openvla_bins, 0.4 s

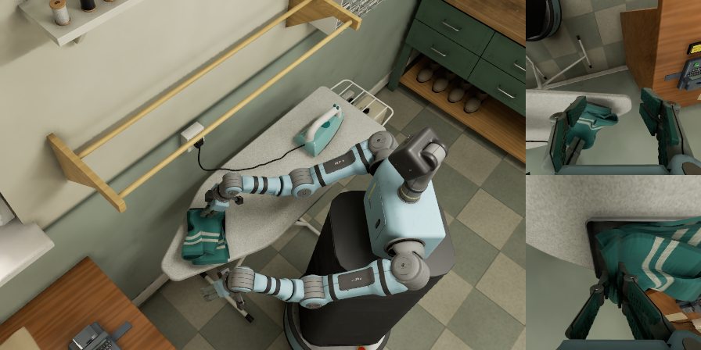R -202 132 1816, -45 45 77, 4 87 -49, 8. L -144 360 1610, -38 29 88, -79 39 -47, 85. Camera 2571, 7 -54 -84

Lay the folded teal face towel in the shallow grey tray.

128 128 128 128 128 128 10 114 108 146 108 123 229 145
